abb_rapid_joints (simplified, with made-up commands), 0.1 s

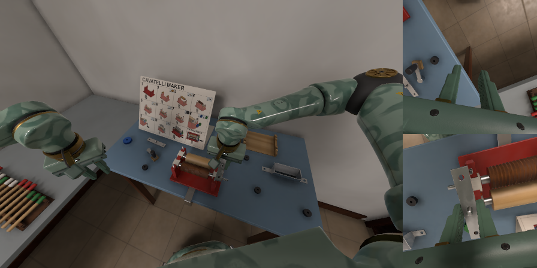R joints 99 38 -109 124 -124 88 -89, 373 -138 143, 0 1 -100, 50 86 1, 21. L joints 122 57 -126 125 -111 83 -122, 393 260 195, 0 -1 -100, -32 95 -1, 28. Torso joints 333. Base. Camera 145 -15 588, 66 -13 -74, -19 -98 0
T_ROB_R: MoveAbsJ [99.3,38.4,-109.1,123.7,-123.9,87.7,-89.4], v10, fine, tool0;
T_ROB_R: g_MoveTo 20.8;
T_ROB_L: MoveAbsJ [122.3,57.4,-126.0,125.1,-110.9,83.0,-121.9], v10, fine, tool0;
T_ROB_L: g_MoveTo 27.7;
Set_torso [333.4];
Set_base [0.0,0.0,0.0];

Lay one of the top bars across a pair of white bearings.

T_ROB_R: MoveAbsJ [99.2,37.5,-108.7,122.7,-123.3,87.7,-89.6], v40, fine, tool0;
T_ROB_R: g_MoveTo 0.0;
